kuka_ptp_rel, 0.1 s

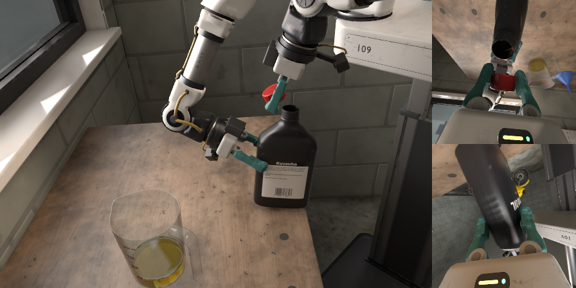R joints 17 76 -2 73 -142 -88 21, 411 -174 121, -46 77 -44, -87 -50 3, 53. L joints 14 72 80 107 93 -58 -146, 395 -155 253, 17 -30 -94, 86 51 0, 35. Torso joints 858. Camera 872 238 579, -52 -64 -56, -73 68 -9

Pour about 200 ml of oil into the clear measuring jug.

R: PTP_REL {A1 -0.21, A2 1.16, A3 -0.05, A4 -1.76, A5 0.06, A6 -1.20, A7 1.25}
R: GRIP(43.2)
L: PTP_REL {A1 2.42, A2 -0.03, A3 -0.39, A4 3.28, A5 -5.08, A6 4.23, A7 3.27}
L: GRIP(26.3)
